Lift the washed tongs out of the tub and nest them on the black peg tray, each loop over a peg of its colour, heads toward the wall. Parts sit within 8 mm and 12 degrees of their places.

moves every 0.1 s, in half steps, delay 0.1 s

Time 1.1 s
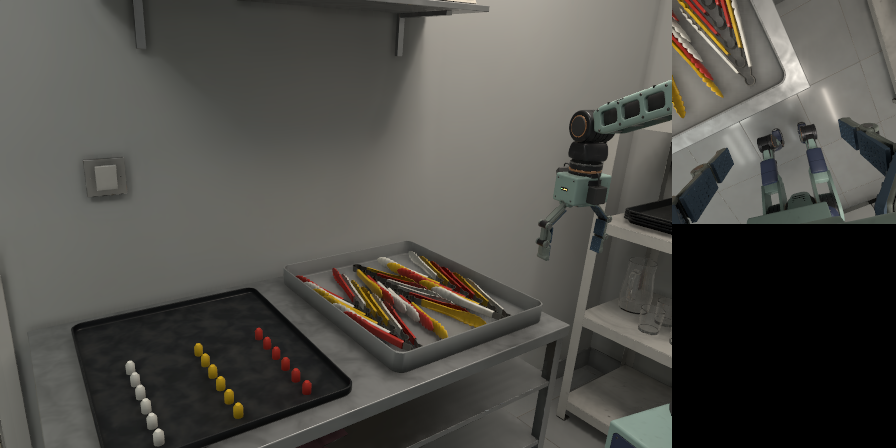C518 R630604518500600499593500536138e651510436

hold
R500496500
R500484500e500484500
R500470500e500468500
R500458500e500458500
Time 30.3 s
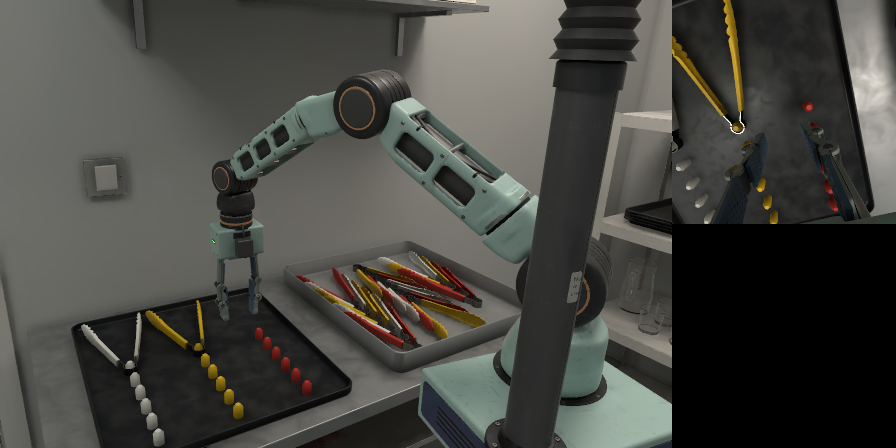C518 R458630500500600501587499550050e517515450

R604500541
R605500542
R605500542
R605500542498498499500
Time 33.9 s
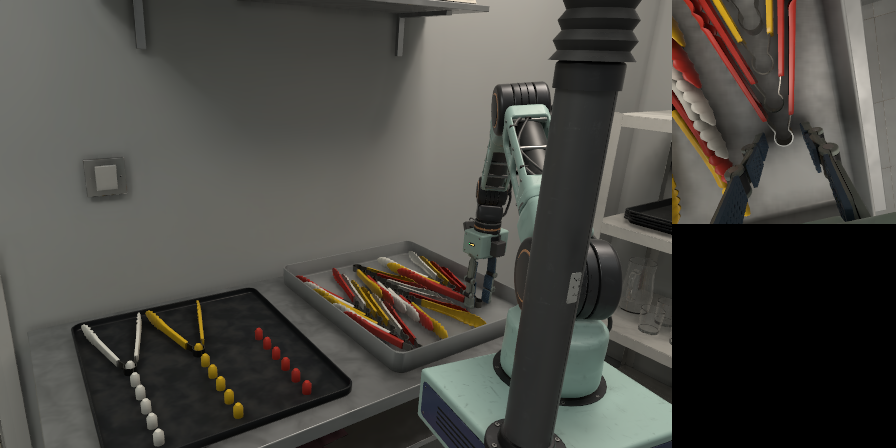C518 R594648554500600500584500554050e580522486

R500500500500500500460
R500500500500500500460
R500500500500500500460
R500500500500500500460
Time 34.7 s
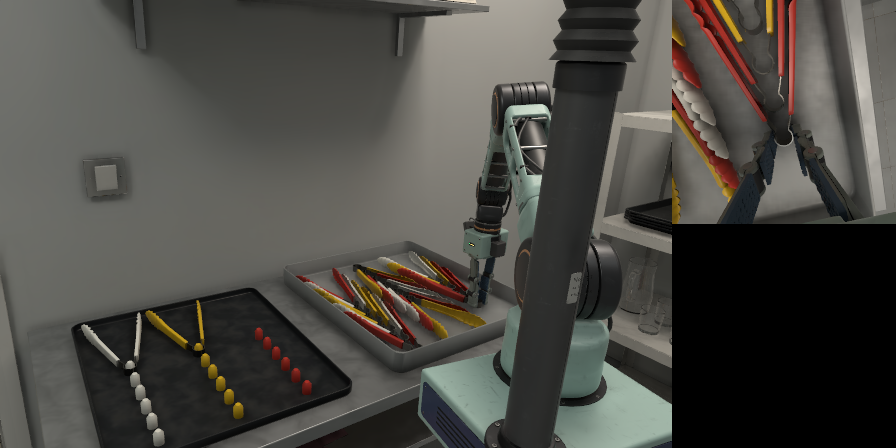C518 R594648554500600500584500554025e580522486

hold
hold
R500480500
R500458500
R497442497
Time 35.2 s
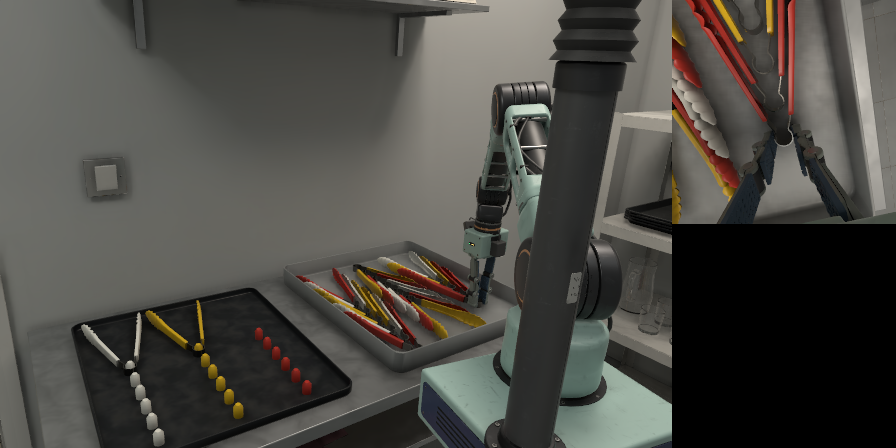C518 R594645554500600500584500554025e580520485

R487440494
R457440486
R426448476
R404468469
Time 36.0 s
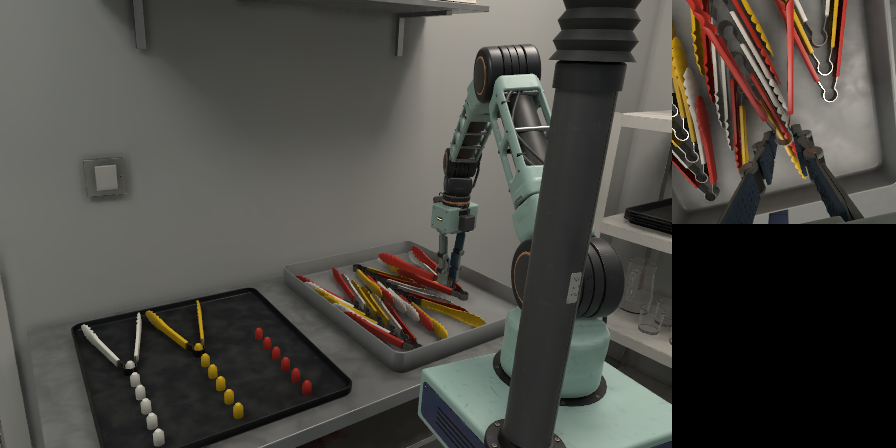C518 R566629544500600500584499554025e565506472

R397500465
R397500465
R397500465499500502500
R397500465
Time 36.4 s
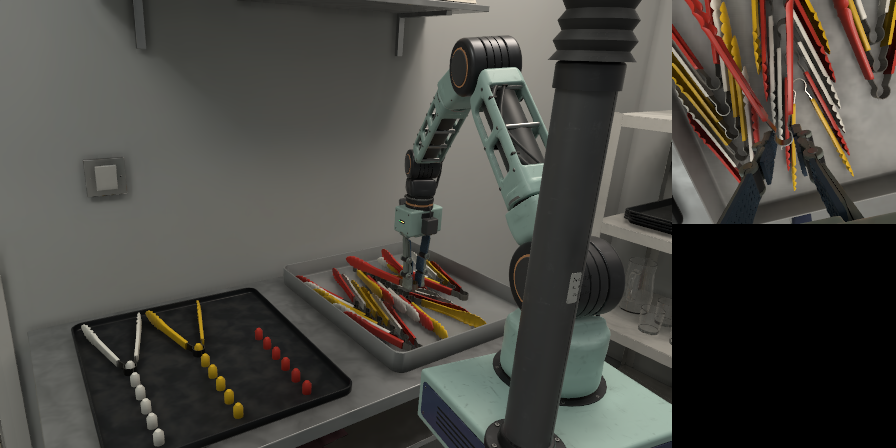C518 R544629536501600501585499553025e554504468

R394500465499502502500
R394500465
R395500464
R398500463
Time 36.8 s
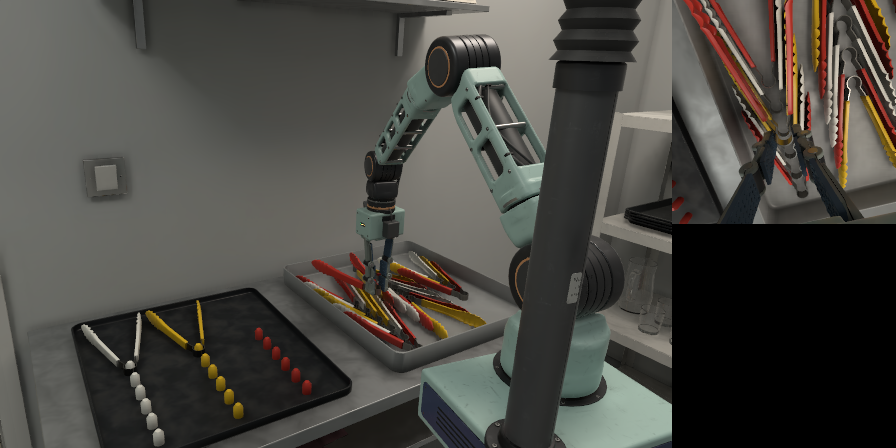C518 R521629529501600500585499552025e544505464

R397500465
R397500465
R397500465502502501500
R397500465
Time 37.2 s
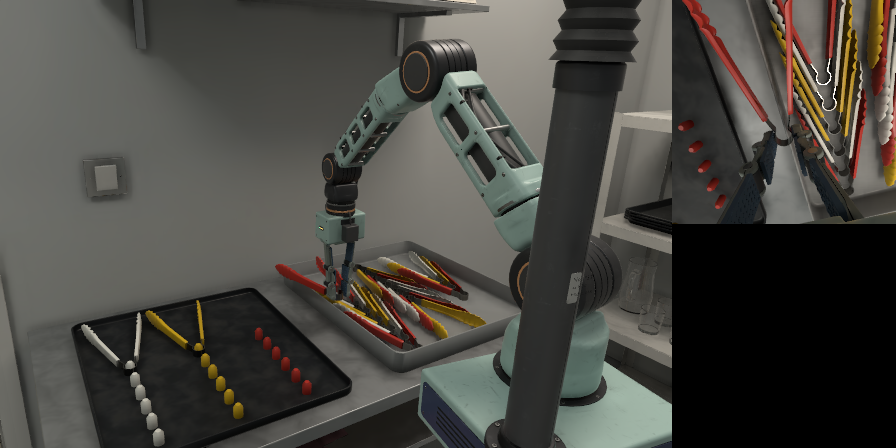C518 R496629520501600500586499552025e534508460

R397500465e445524479
R398502466e444528480
R397506465e449532484
R412514469e455534492
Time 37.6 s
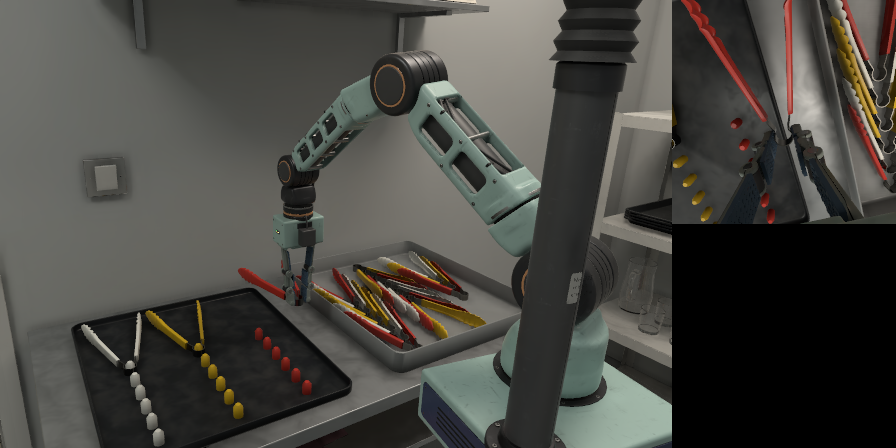C518 R476630513501600500586499551025e522514456

R423520474
R447524483502502501500
R466526491
R487516497
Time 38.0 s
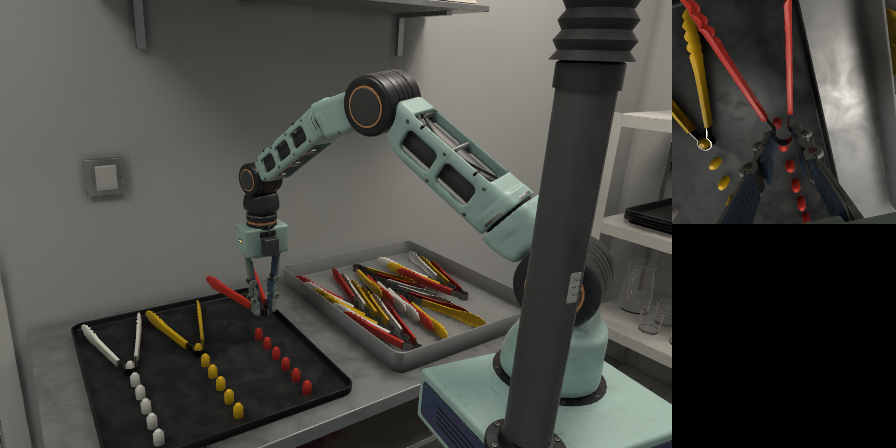C518 R462634508501600501586498551025e515521454

hold
R500498500
hold
R500502500
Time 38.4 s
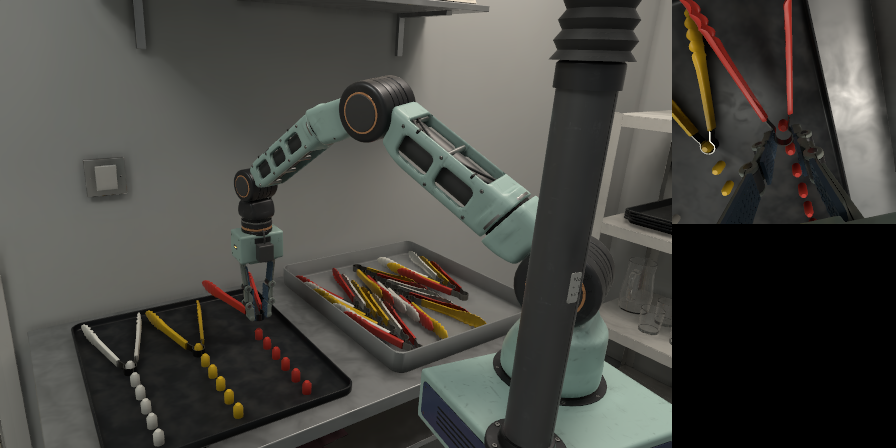C518 R461636508501600501586499550025e515521455

R501516498
R503532497499500502500
R501542498
R500540500
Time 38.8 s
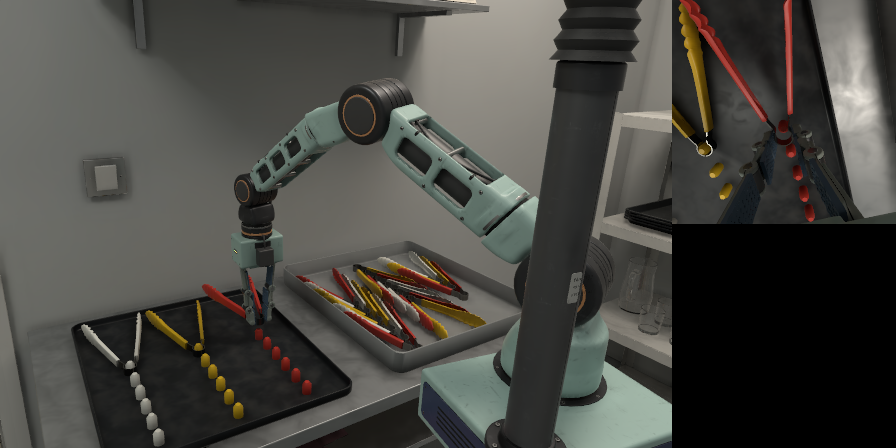C518 R461640508500600500586499550025e514524456

R498536499
R498526499
R500514500
hold
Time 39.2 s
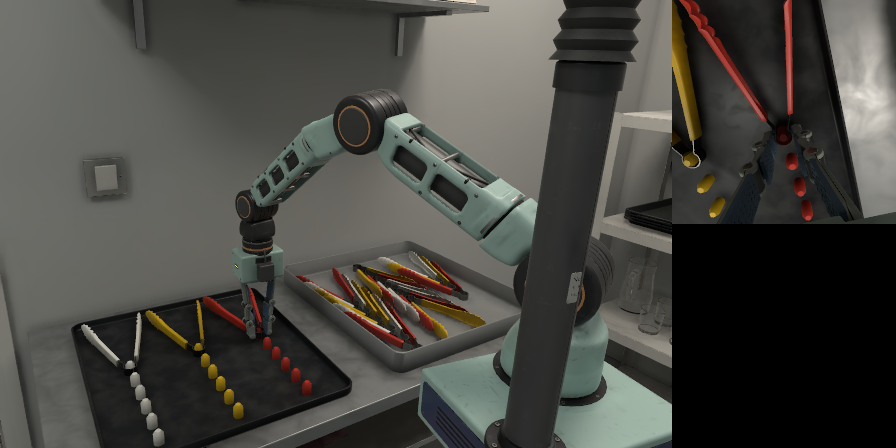C518 R461647507500600500586500551025e513527457

hold
R500500500
R500500500500500500525
hold
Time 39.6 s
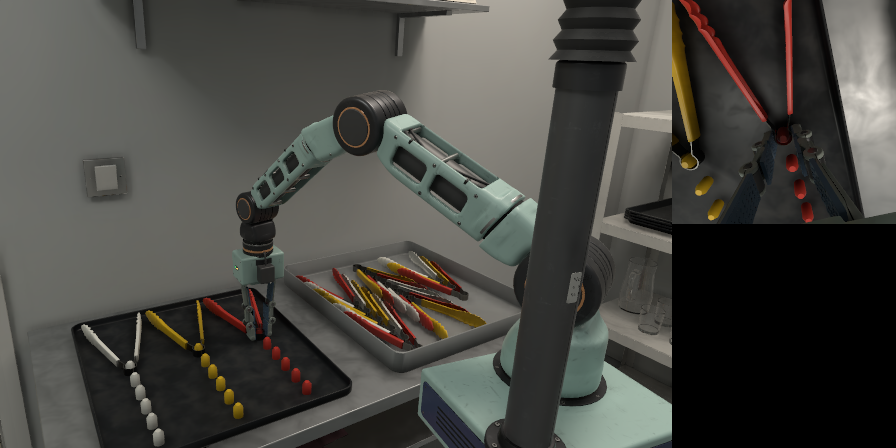C518 R461647507500600500586500551028e513527457

hold
hold
hold
hold
R500480500
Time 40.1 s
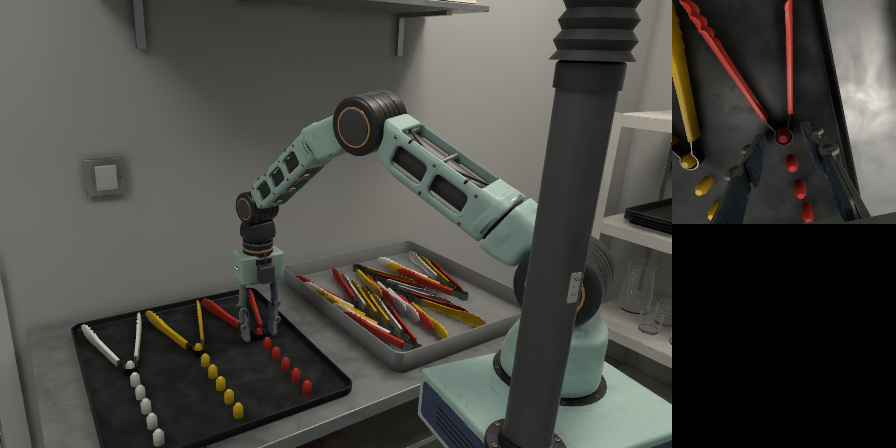C518 R461647507500600500586500551050e513527457

R502460501
R513438506
R531430512
R558440527
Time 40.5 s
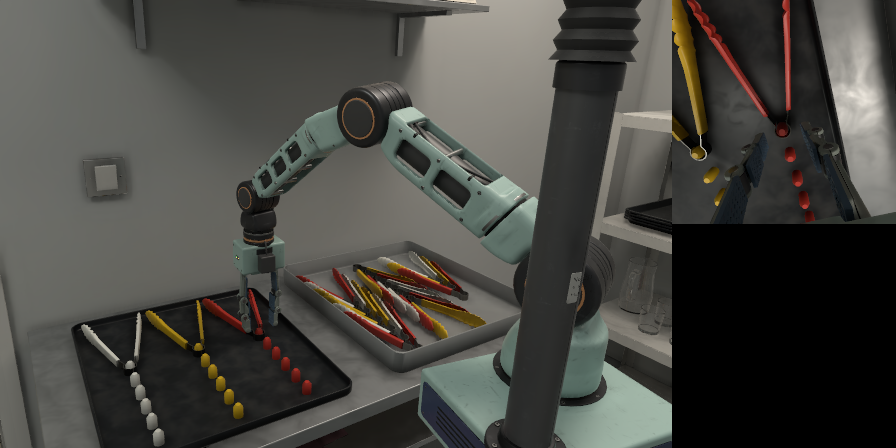C518 R463638508500600501586500551050e517519455

R586458539
R601480544
R603494545
R603500545500498497500
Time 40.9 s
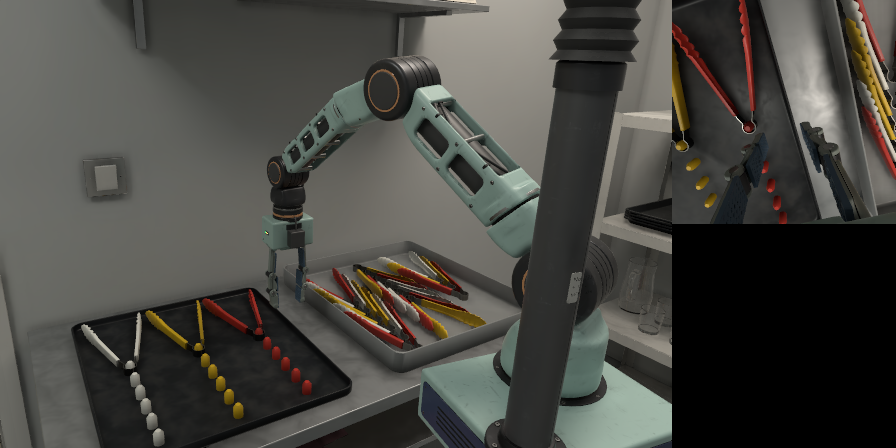C518 R481630516500600500586500550050e528511459

R604500546
R606500547
R603500545500500500500
R603500545500498500500
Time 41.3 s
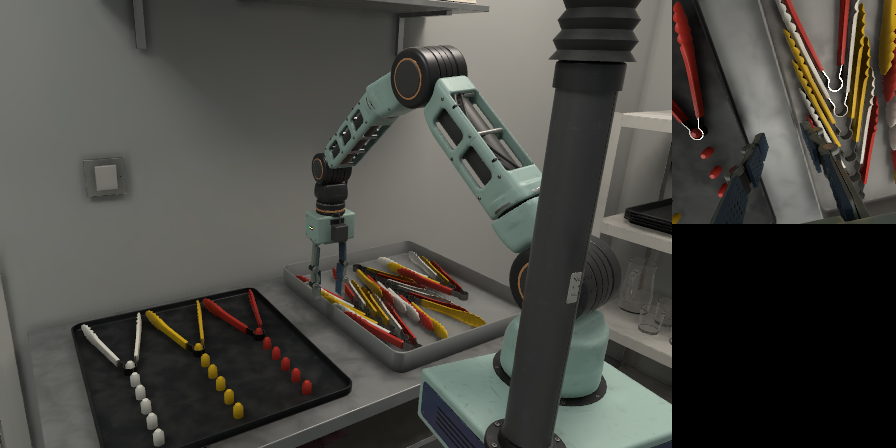C518 R504630527500600500586500551050e539508464

R603500545
R603500545
R604500546
R604500546
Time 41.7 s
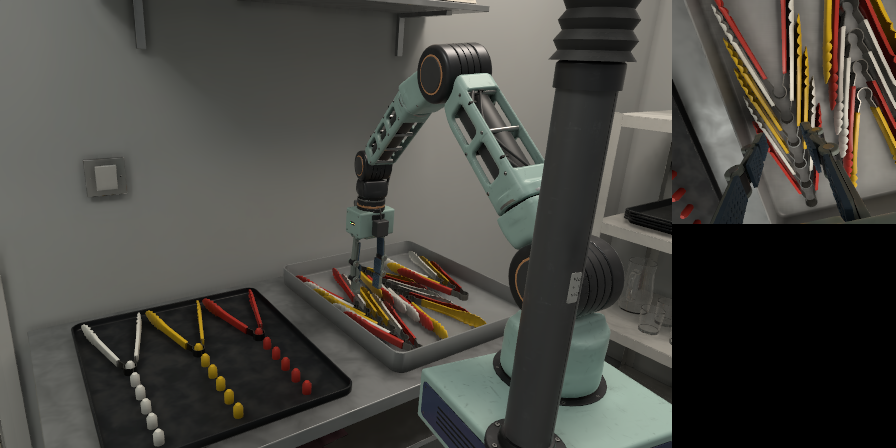C518 R526630536500600500585500552050e550508470

R605500545
R607500546500498500500
R604500546
R603500545
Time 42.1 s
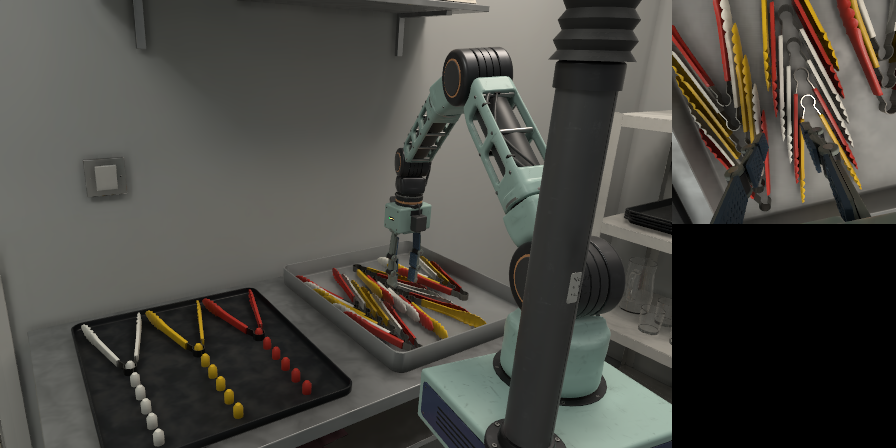C518 R549630546499600500585501553050e561510476

R604500546501500498500
R604504546501498498500
R601506544
R591512538
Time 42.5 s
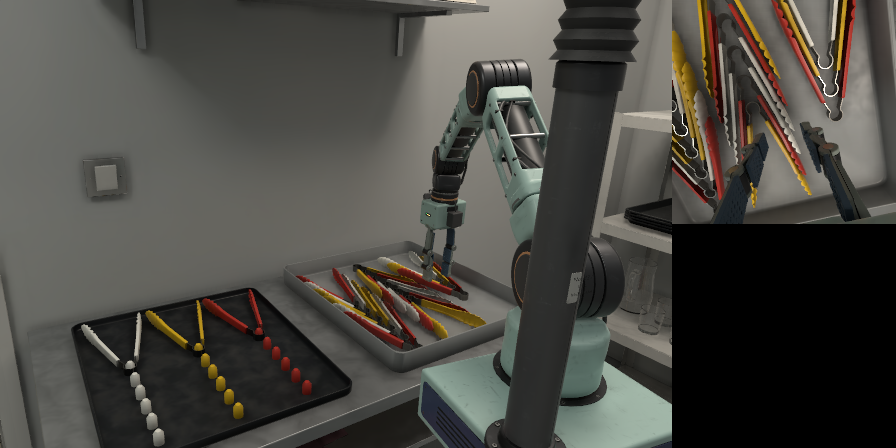C518 R574630558500600500584501554050e571516482

R579520533
R552526525
R531526515
R512516507
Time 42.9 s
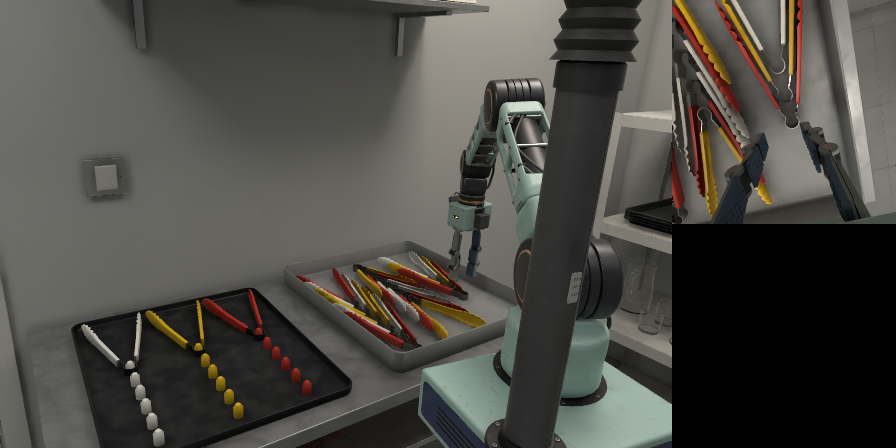C518 R586635563499600499584501554050e578523487

hold
hold
hold
R502528501
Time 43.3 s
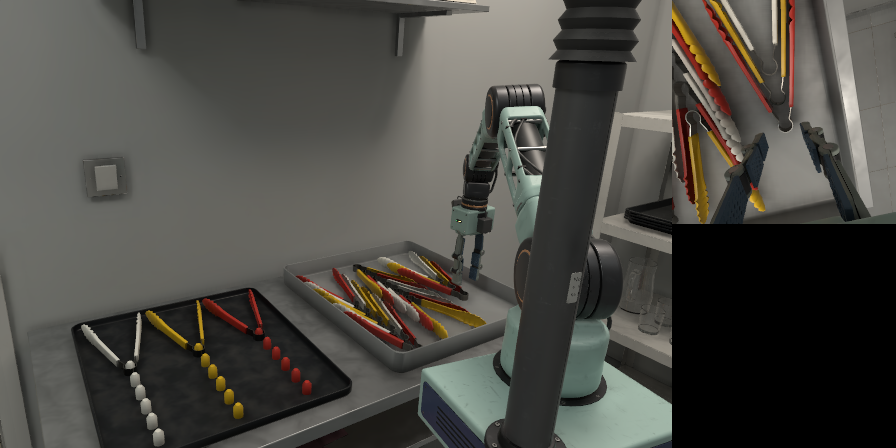C518 R587636563500600500584500554050e578523487

R503554503
R503560503e495534519
R502542501
R500522500
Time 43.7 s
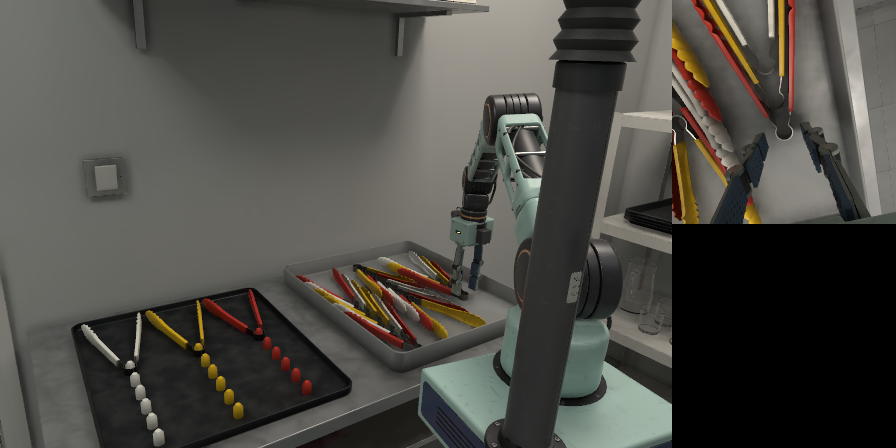C518 R588646564500600500584500554050e578530490

R499506502
hold
hold
R500500500500498500460
R500500500500498500460
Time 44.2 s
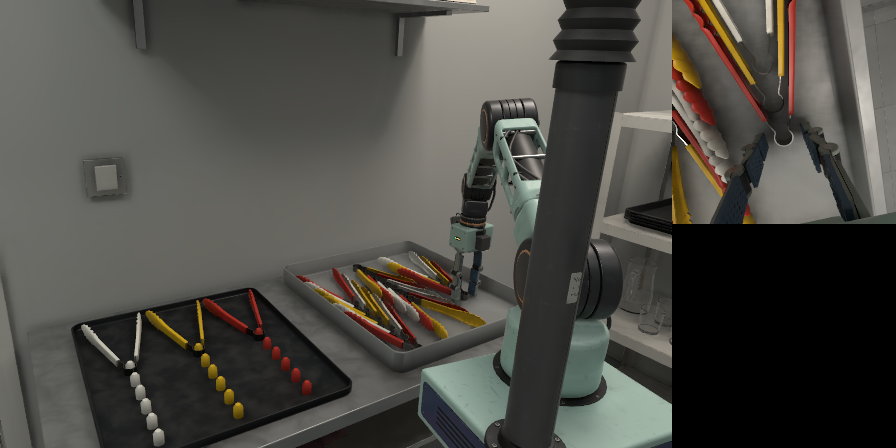C518 R588648564500600500584500554050e578530490

R500500500500500500460
R500500500500502500460
R500500500500500500470
hold
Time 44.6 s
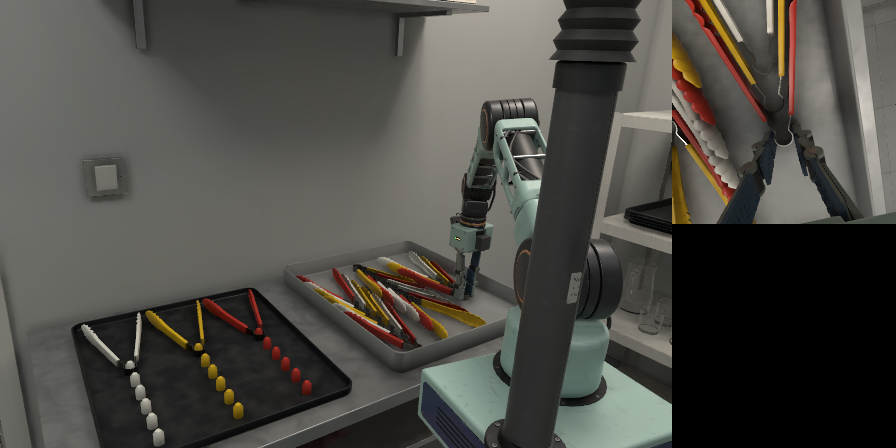C518 R588648564500600500584500554025e578530491

hold
hold
hold
hold
R500480500
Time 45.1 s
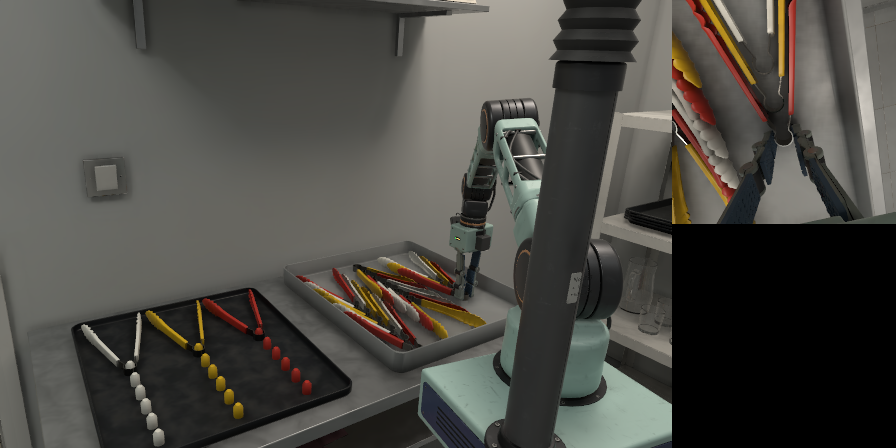C518 R588648564500600500584500554025e578530491

R498458499
R497444497
R489442494
R462442480
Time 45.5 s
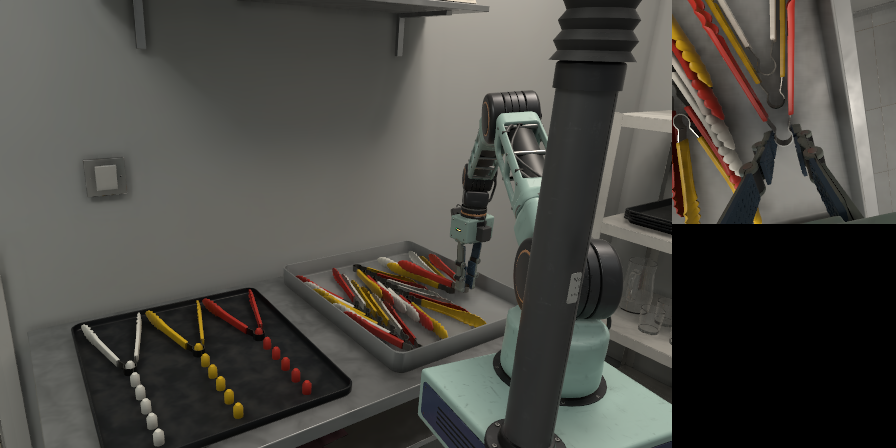C518 R587639564500600500584500554025e577524487

R434448464
R414466453498502499500
R407486450
R407498450
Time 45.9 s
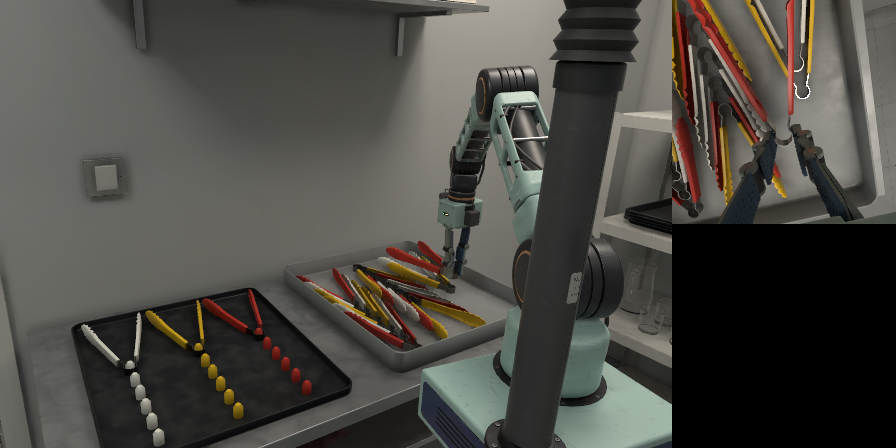C518 R572630555501600500584499554025e568513479

R408500451
R405500449
R407500450500502500500
R407500450
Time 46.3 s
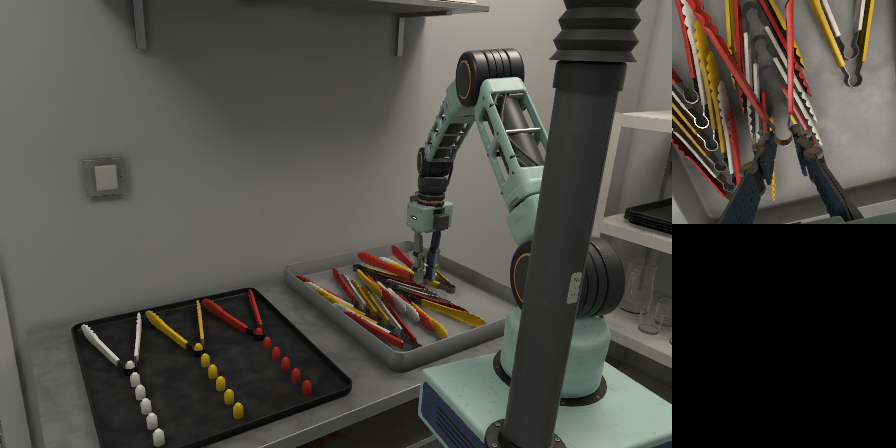C518 R552630544501600500585499553025e558507472

R407500450
R407500450
R404500450
R405500449499502502500
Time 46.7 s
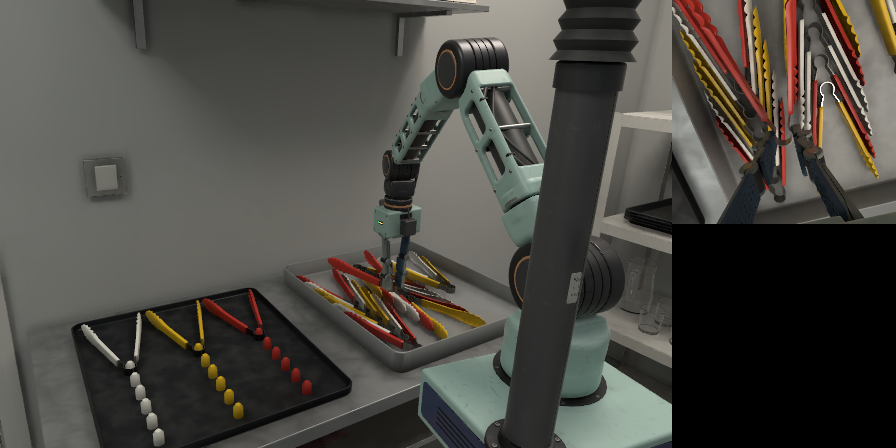C518 R532630533501600500585499553025e549505466

R405500449
R407500450
R405500449
R405500449
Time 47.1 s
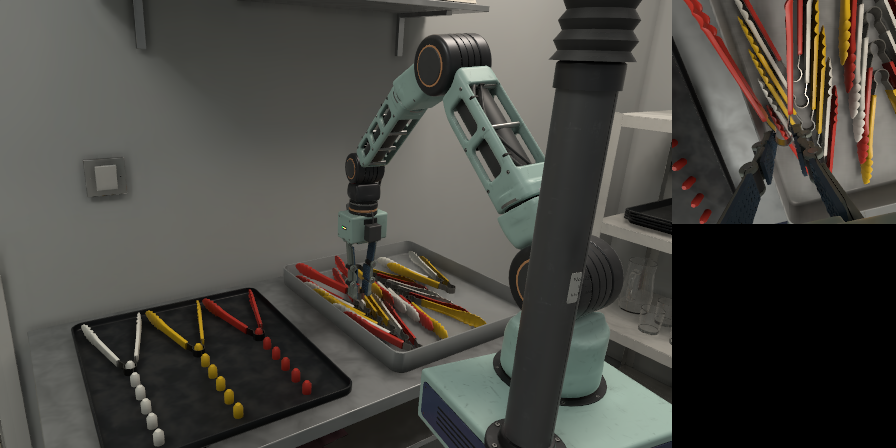C518 R511630522501600500586499552025e540504460

R405500449
R407500450
R407500450500502503500
R405502449
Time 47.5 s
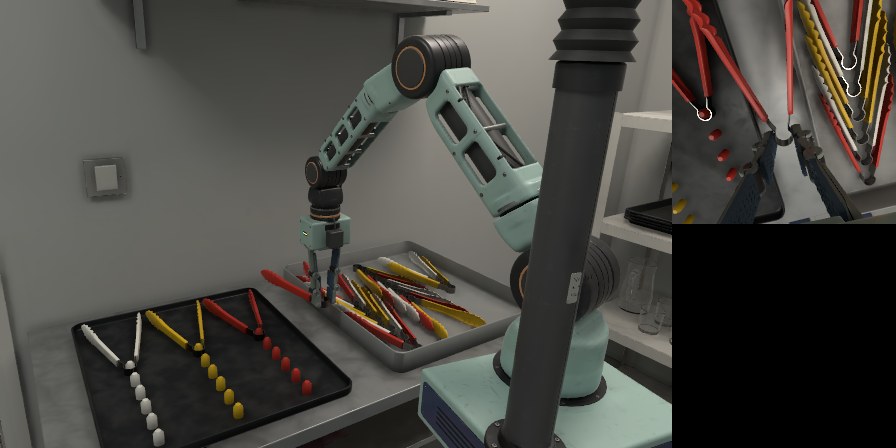C518 R491630511501600500586499552025e531506455

R408506451e450518472
R417514456500500500500e451524478
R431520462
R453524475
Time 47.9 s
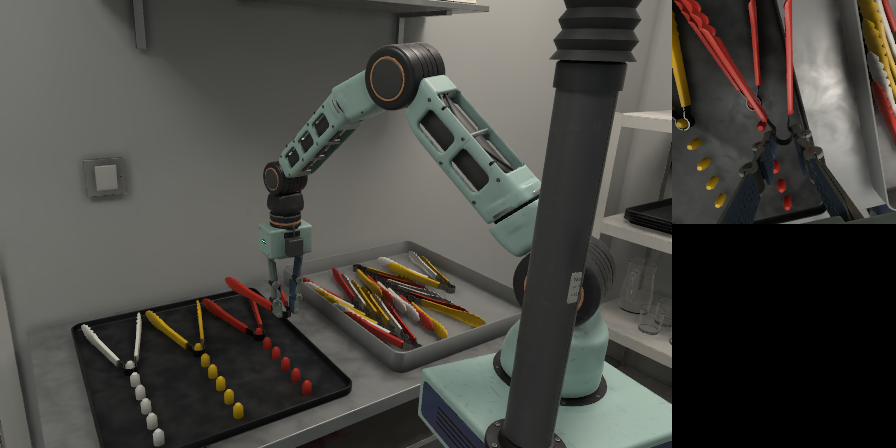C518 R472632501501600500586499551025e521511450

R471524484
R488516493
hold
R500500500
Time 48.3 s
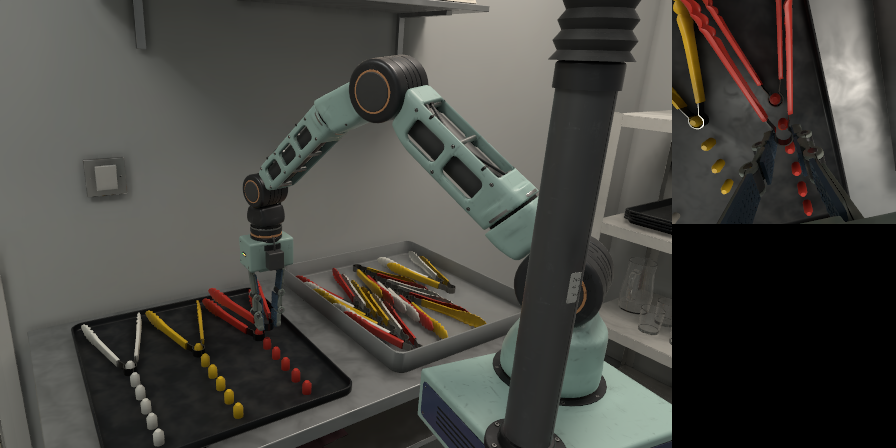C518 R467636498501600500586499551025e518513450

hold
R500502500
R502516501500502500500
R500530503
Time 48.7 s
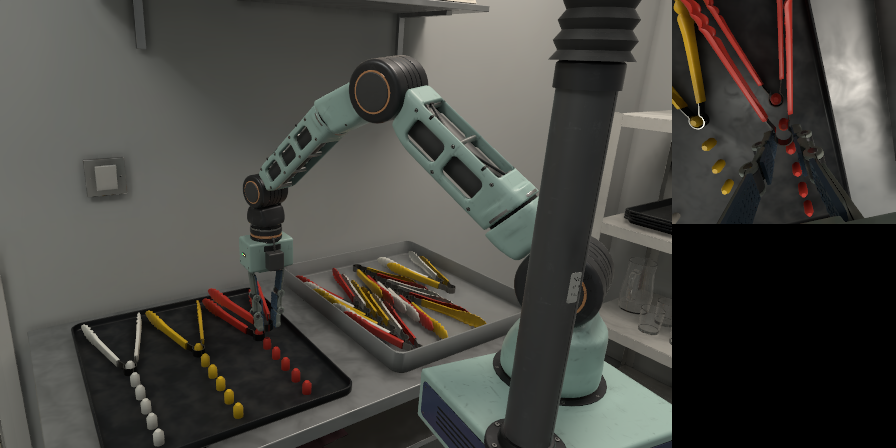C518 R467637498501600500586499550025e518514450

R500540503
R500540500
R500536500
R499526502
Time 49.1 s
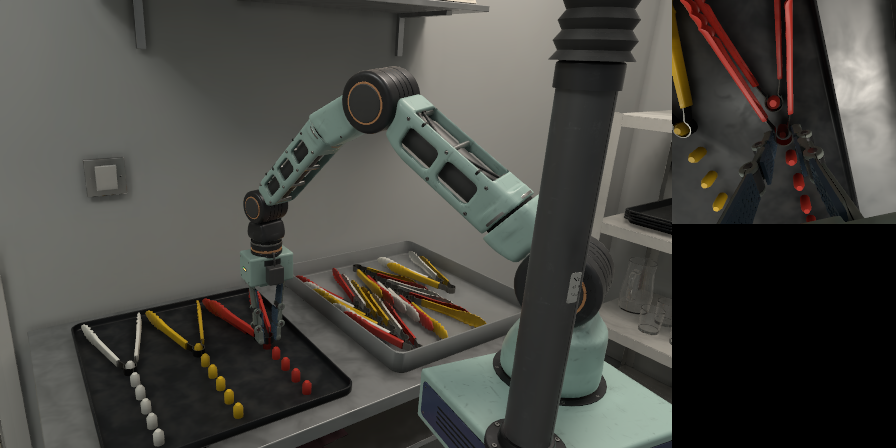C518 R467646498501600500586499550025e516518452

R500514500
hold
hold
hold
R500500500500500500525
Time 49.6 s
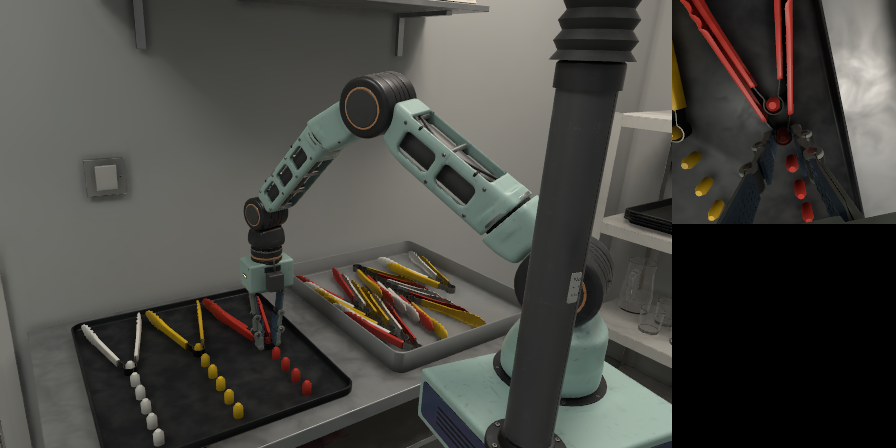C518 R467647498500600500587499550025e515519453

hold
hold
hold
hold
